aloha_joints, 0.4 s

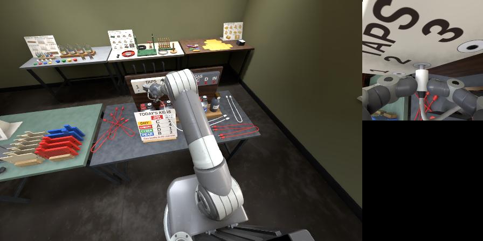R joints -15 49 -11 84 -62 -43 -134, 865 250 1053, 64 61 -47, -4 -59 -81, 10, tips 0 -19 158, 30 95 177, 0 15 160, -30 96 176. Torso joints 803. Base. Camera 14 142 1667, 62 -12 -77, -19 -98 0
[-0.254, 0.852, -0.185, 1.459, -1.076, -0.756, -2.340, 0.07, 0.000, -0.019, 0.158, 0.030, 0.095, 0.177, 0.000, 0.015, 0.160, -0.030, 0.096, 0.176, 0.803, 0.000, 0.000, 0.000]

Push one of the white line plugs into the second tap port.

[-0.252, 0.863, -0.186, 1.437, -1.085, -0.756, -2.327, 0.00, 0.000, -0.003, 0.149, 0.030, 0.094, 0.177, 0.000, -0.008, 0.145, -0.030, 0.095, 0.176, 0.803, 0.000, 0.000, 0.000]
